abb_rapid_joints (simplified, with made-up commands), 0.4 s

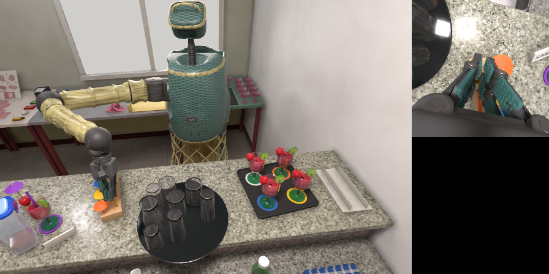R joints 103 58 85 115 -94 -82 51, 726 -251 1233, 29 4 -96, 12 -99 0, 7. Torso joints 809. Base. Camera 1267 190 1954, -79 -8 -61, -9 100 -2
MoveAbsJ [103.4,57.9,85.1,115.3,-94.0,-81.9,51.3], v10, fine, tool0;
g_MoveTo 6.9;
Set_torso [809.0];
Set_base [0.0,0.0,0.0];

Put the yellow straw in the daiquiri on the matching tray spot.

MoveAbsJ [107.0,56.8,87.1,113.7,-90.1,-85.6,50.5], v150, fine, tool0;
g_MoveTo 7.0;
